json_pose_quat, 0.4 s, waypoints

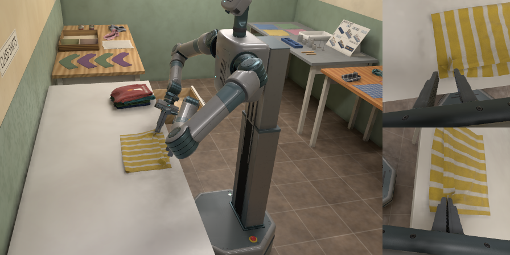R 405 -192 810, 45 48 -75, 88 -12 45, 2. L 395 110 862, 36 0 -93, 0 -100 0, 38. Base. Camera 679 1534 1805, -23 -84 -49, -97 24 4
{"right": {"position": [0.405, -0.192, 0.810], "rotation": [0.011, -0.662, -0.662, -0.351], "gripper": 0.002}, "left": {"position": [0.395, 0.110, 0.862], "rotation": [0.001, 0.983, 0.000, 0.185], "gripper": 0.038}, "base": [0.000, 0.000, 0.000]}

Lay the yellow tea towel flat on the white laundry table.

{"right": {"position": [0.392, -0.195, 0.809], "rotation": [0.014, -0.663, -0.661, -0.351], "gripper": 0.015}, "left": {"position": [0.409, 0.110, 0.887], "rotation": [-0.002, 0.991, 0.000, 0.131]}, "base": [0.000, 0.000, -0.001]}
